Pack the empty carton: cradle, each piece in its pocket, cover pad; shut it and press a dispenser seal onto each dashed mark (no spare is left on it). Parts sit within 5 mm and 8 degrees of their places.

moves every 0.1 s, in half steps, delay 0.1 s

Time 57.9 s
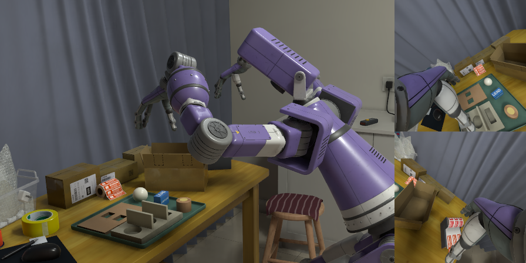C513 R530577752500600500414500550096t515488623i521606624m504606625r487607622e610565771 L464579640500600500587500450096t515512623i521394624m504394625r487393622e502574568

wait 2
Li501500500r500511501
Li502500500m501500500r500542494
Li502500500m502500500r502563467
Lr503551448
Lr503523456
Lr501503477
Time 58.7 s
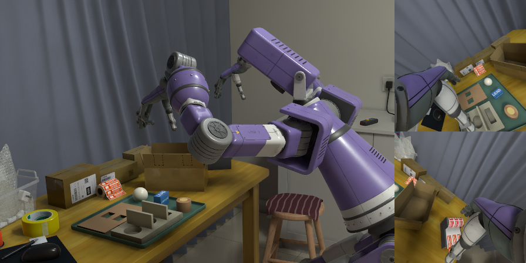C513 R530577752500600500414500550096t515488623i521606624m504606625r487607622e610565771 L464579640500600500587500450096t515512623i523394624m506394625r489457591e502574568

Lr500500492
Lr500499496
hold
Ri501500500r500489501
Ri502500500m501500500r500458494
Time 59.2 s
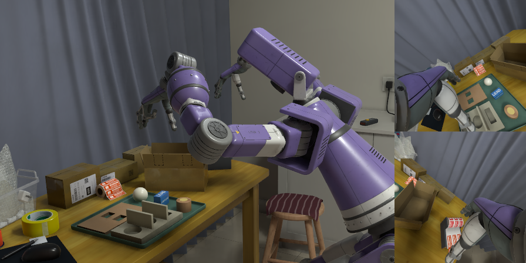C513 R530577752500600500414500550096t515488623i521606624m504606625r487604622e610565771 L464579640500600500587500450096t515512623i523394624m506394625r490459566e502574568

Ri502500500m502500500r502437467
Rm502500500r503450448
Rr502478458
Rr501496479
Rr500499493
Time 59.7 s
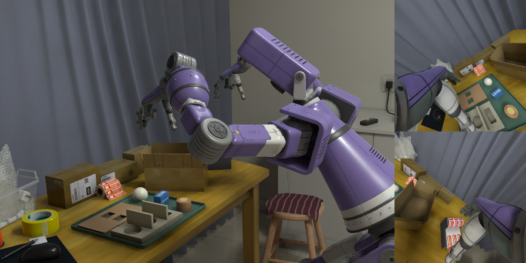C513 R530577752500600500414500550096t515488623i523606624m506606625r490540572e610565771 L464579640500600500587500450096t515512623i523394624m506394625r490459566e502574568

Rr500500495
R500496500r500501496 L500496500
R500488500e494500500 L500488500e493498505
R502476499e490494502 L502476499e493494509
R502466499e489484500 L502466499e495482509
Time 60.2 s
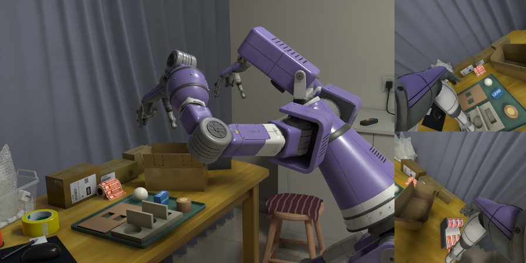C513 R530574752500600500414500550096t515488623i523606624m506606625r490540566e608564772 L464576640500600500587500450096t515512623i523394624m506394625r490459566e502573570

R500458500e490474497 L500458500e496474510
R500454500e488472496 L500454500501500502500e492476516
R500452500501500502500e490470497 L500452500e493474516
R500458500e495468498 L500456500e497468510
R499460498e497464497 L500458500e500464506
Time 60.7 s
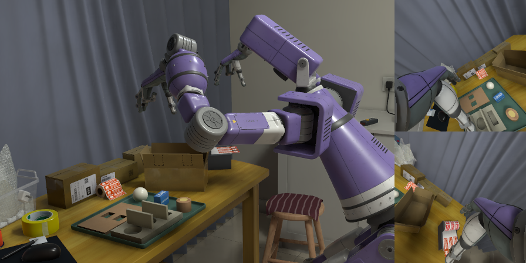C513 R530562752499600500414499550096t515488623i523606624m506606625r490540566e606556771 L464564639499600501587501450096t515512623i523394624m506394625r490459566e500565573

R500456500e496462495 L500456500e499462507
R500462500e498466496 L500462500e499468507
R500466500e498468496 L500466500e500472504
R500466500e499470498 L500468500e502472504
R502460499e498464496 L502460499e500466506
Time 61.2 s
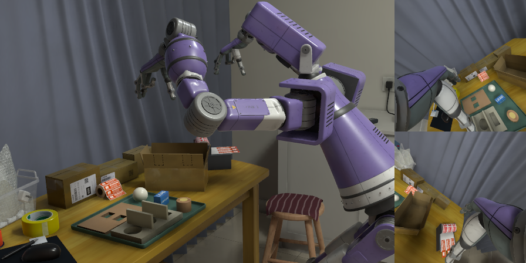C513 R530551752499600500414499550096t515488623i523606624m506606625r490540566e605547770 L464553639499600500587501450096t515512623i523394624m506394625r490459566e500557575

R502454499e498460496 L500454500e500462506
R500456500e500460496 L500456500e502462506
R500454500e502456495 L500454500e502460506
R500458500e502458495 L500458500e503462503
R500462500e502462495 L502462499e505464502
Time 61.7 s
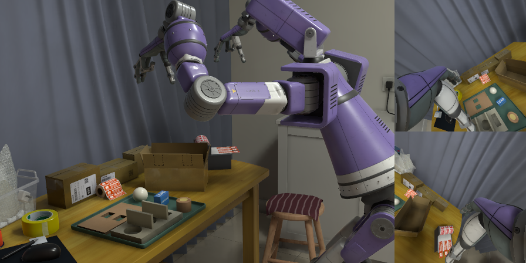C513 R530538752499600500414499550096t515488623i523606624m506606625r490540566e605535768 L465540639499600501587501450096t515512623i523394624m506394625r490459566e500545576

R500460500e504460494 L500460500e505462502
R500464500e504462494 L500462500e505466502
R500466500e504466494 L500466500e506470504
R500466500e506464493 L498468501e508468503
R498474501e510464492 L498474501e511468500
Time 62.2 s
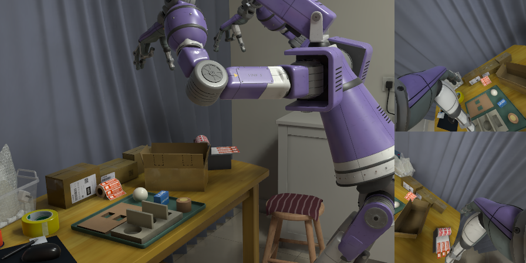C513 R530528752499600500414499550096t515488623i523606624m506606625r490540566e607524766 L465530639499600501587501450096t515512623i523394624m506394625r490459566e502536577

R496488502e509476494 L499488503e509480501
R496498502499500498500 L497498503499500498500e502496506
Le497506508
hold
R502494499
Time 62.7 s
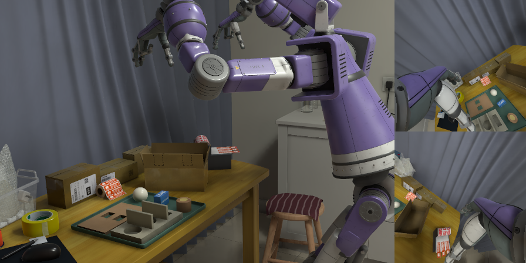C513 R530528752501600500414501550096t515488623i523606624m506606625r490540566e607522766 L464529640500600500587500450096t515512623i523394624m506394625r490459566e503534578

R502496499
hold
B504497501
B512491503
B522483506
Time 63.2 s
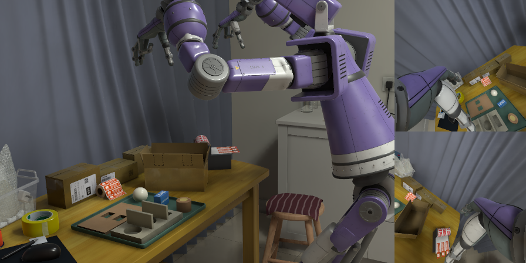C513 R529527753500600500413500550096t515488623i523606624m506606625r490540566e606522768 L464529640500600500587500450096t515512623i523394624m506394625r490459566e502534580

B531476509
B537471511
B539470511
B537471511
B532475509
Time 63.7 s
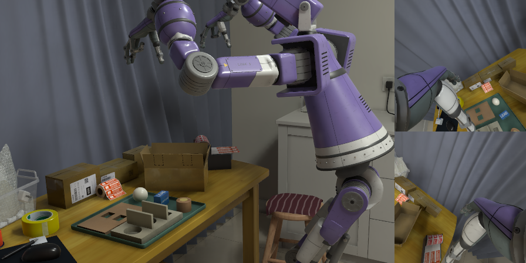C513 R514527774500600500411500546096t515488623i523606624m506606625r490540566e591522791 L454529659500600500589500454096t515512623i523394624m506394625r490459566e495534599

B523482507
B513490504
hold
L503498490
hold
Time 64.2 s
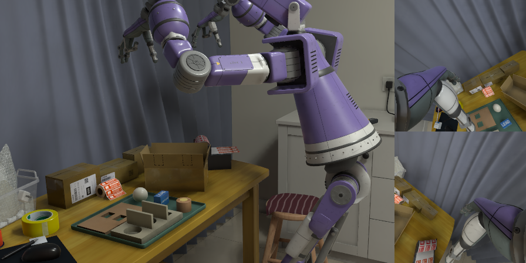C513 R510527780500600500411500545096t515488623i523606624m506606625r490540566e586522798 L451529664500600500589500455096t515512623i523394624m506394625r490459566e493534605

hold
hold
hold
hold
hold
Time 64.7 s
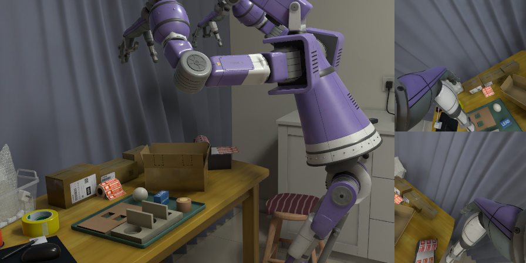C513 R510527780500600500411500545096t515488623i523606624m506606625r490540566e586522798 L450529664500600500589500455096t515512623i523394624m506394625r490459566e493534605

R499502498 L500500500
R498504494496498499500
R498508488489496499500
R495510480485494501500
R495514472479492501500
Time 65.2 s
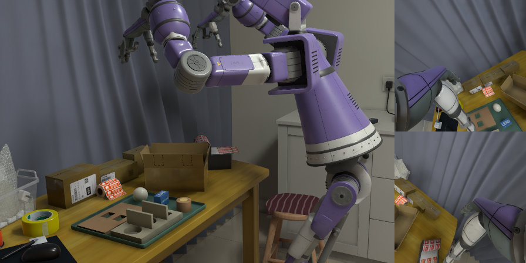C513 R509529777500600493410503543096t515488623i523606624m506606625r490540566e586523798 L450529664500600500589500455096t515512623i523394624m506394625r490459566e493534605

R494516464473490501500
R496518457466488501500
R498514450461486503500
R500508445454488503500e510524505
R503502440448488501500e512524504
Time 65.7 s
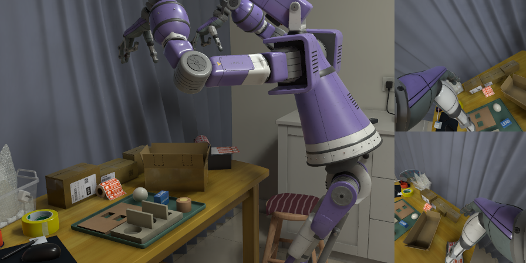C513 R508532765501594465406513531096t515488623i523606624m506606625r490540566e587528799 L450529664500600500589500455096t515512623i523394624m506394625r490459566e493534605

R504494437441488501500e512530504
R506484439434490499500e512534504
R510470444430492499500e514536504
R513454451423494497500e516538503
R512440462418496494500e515538501
